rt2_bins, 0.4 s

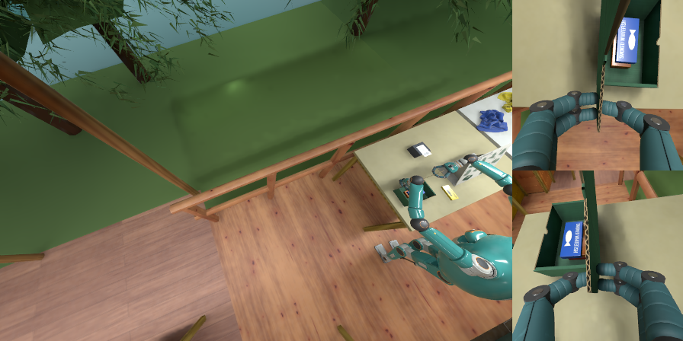R 627 -155 153, -5 68 -73, 100 2 -5, 0, tips 0 -12 130, 12 6 131, -12 6 131. L 618 155 180, 0 -34 -94, -100 -3 1, 0, tips 0 10 130, 12 -6 132, -12 -7 131. Base. Camera 570 1366 1616, 38 -6 -92, -31 -95 -7

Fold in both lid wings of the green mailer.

0 117 130 128 126 138 81 254 128 136 122 128 121 123 128 121 123 119 126 128 125 131 175 255 128 121 121 128 135 122 128 136 122 128 128 128
